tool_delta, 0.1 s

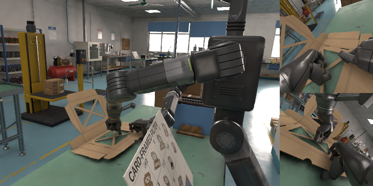R -7 489 1015, -31 92 23, -74 -39 55, 27, tips 16 18 107, 16 76 107, 6 44 74, -10 40 66, -22 39 60. L -100 482 1019, 20 98 2, 36 -5 -93, 3, tips 18 -33 106, 18 -60 108, 7 -43 74, -10 -40 66, -21 -39 60. Base. Camera 502, 1 23 97, 100 -4 0

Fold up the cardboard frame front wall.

R500500500t500500500i500500500m500500500r499500500l501500500 L477504498501491516497t500499500i500503500m500500500r500500500l500500500 B500500500
